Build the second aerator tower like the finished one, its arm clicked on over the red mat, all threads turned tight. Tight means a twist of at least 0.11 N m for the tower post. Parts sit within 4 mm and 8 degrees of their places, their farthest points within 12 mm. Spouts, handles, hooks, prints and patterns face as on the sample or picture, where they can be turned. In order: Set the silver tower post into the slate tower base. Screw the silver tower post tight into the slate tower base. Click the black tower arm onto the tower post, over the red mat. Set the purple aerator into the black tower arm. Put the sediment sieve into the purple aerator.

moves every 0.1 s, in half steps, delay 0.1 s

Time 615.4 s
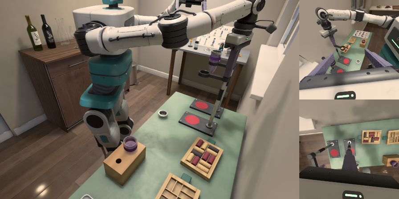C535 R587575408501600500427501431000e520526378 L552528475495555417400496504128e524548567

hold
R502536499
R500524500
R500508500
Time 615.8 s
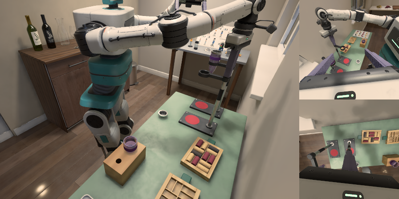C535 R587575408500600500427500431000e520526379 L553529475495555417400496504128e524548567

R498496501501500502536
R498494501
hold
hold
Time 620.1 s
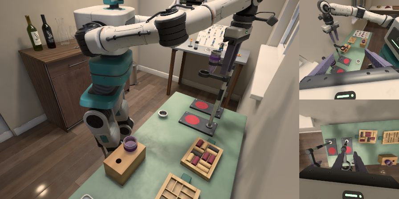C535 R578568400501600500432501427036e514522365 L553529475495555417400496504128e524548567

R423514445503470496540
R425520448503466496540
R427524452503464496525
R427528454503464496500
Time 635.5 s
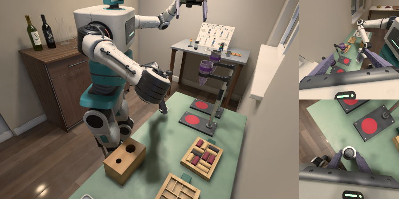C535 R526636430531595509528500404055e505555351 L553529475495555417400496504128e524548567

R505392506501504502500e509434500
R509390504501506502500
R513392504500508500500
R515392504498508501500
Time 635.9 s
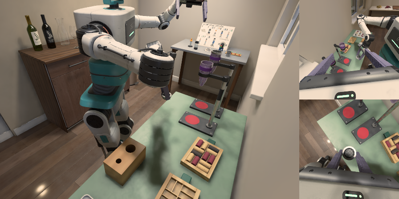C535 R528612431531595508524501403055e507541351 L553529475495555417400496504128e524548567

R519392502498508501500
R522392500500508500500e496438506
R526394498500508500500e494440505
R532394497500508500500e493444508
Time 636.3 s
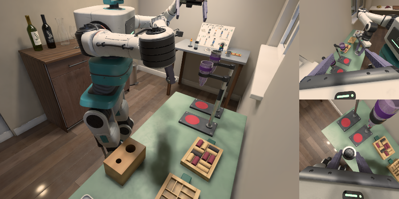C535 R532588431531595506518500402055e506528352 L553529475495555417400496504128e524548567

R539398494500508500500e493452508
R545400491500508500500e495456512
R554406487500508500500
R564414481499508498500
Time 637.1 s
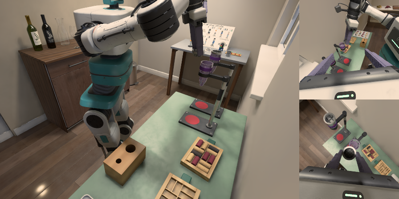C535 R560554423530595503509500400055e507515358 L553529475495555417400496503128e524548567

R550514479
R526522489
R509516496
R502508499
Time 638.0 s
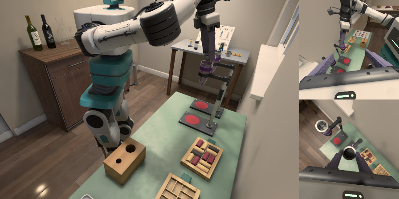C535 R567558420532595503509500400055e508518358 L553529475495555417400496504128e524548567

R498512501
R498516501
R498520501
R498522501
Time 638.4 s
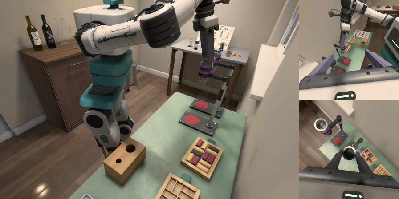C535 R566562420532595503509500400055e508520357 L553529475495555417400496504128e524548567

R500520500
R500514500
R500508500
R500504500
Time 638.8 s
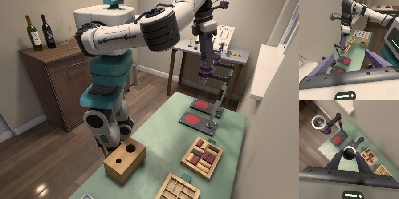C535 R566565420532595503509500400055e508521356 L553529475495555417400496504128e524548567

hold
hold
R500500500500500500515
hold
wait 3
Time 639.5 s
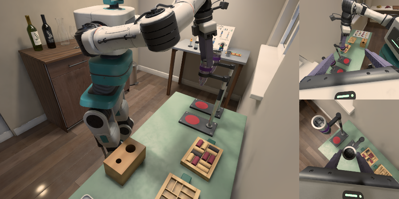C535 R566565420532595503509500400070e508521356 L553529475495555417400496504128e524548567

hold
R498498501
R497492499
R490476498
R483458497
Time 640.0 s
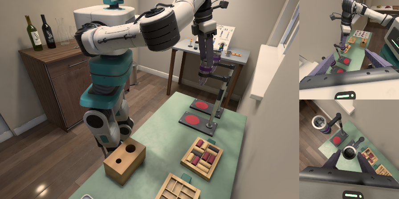C535 R565563420532595503509500400070e507520356 L553529475495555417400496504128e524548567

R466446495
R445440492
R427446488e467470479
R421458486e462470474
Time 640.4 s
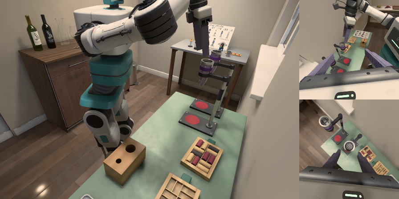C535 R554551418532595503509500400070e502514353 L553529475495555417400496504128e524548567

R428470487e459468476
R446478491e465472484
R467486496e480484492
R486494498
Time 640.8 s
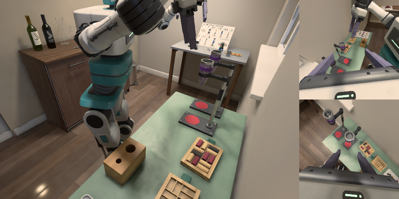C535 R542545416532595503509500400070e495509349 L553529475495555417400496504128e524548567

R496498500
hold
hold
hold
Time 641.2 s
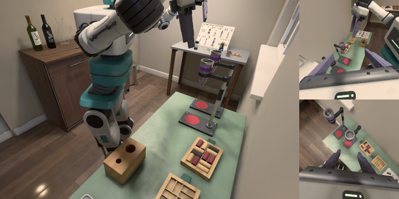C535 R541545416532595503509500400070e495509349 L553529475495555417400496504128e524548567

hold
hold
hold
hold
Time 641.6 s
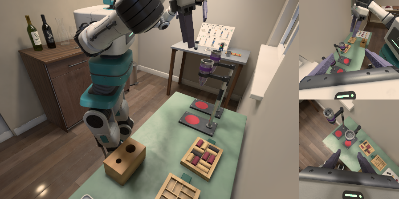C535 R541545416532595503509500400070e495509349 L553529475495555417400496504128e524548567

done
